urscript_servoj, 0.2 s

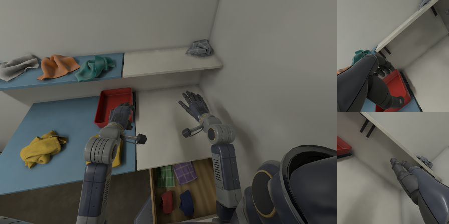R joints 25 -10 -21 125 10 -52 -14, 474 -190 981, 47 4 -88, 88 8 47, 30, tips 60 101 75, 27 142 99, 4 151 104, -17 139 104, -39 120 88. L joints -19 -3 0 128 -10 -61 9, 464 91 1021, 47 -8 -88, -87 15 -47, 66, tips 15 -6 124, 21 -87 126, 4 -87 126, -13 -87 122, -27 -90 109. Torso joints 637. Base. Head -10 52. Camera 111 -18 1491, 60 -10 -79, -17 -98 0
servoj([0.4404, -0.1699, -0.3581, 2.1799, 0.1695, -0.9039, -0.2361]) # right
rq_move(175) # right
set_thumb([0.060, 0.101, 0.075]) # right
set_index([0.027, 0.142, 0.099]) # right
set_middle([0.004, 0.151, 0.104]) # right
set_ring([-0.017, 0.139, 0.104]) # right
set_little([-0.039, 0.120, 0.088]) # right
servoj([-0.3345, -0.0455, -0.0077, 2.2403, -0.1747, -1.0633, 0.1609]) # left
rq_move(81) # left
set_thumb([0.015, -0.006, 0.124]) # left
set_index([0.021, -0.087, 0.126]) # left
set_middle([0.004, -0.087, 0.126]) # left
set_ring([-0.013, -0.087, 0.122]) # left
set_little([-0.027, -0.090, 0.109]) # left
set_torso([0.637])
set_base([0.000, 0.000, 0.0000])
set_head([-0.1741, 0.9064])

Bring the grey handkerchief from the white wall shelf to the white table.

rq_move(227) # right
set_thumb([0.056, 0.085, 0.086]) # right
set_index([0.017, 0.101, 0.126]) # right
set_middle([0.003, 0.102, 0.126]) # right
set_ring([-0.016, 0.116, 0.116]) # right
set_little([-0.039, 0.111, 0.095]) # right
set_thumb([0.015, -0.007, 0.124]) # left
set_base([0.000, 0.000, 0.0001])
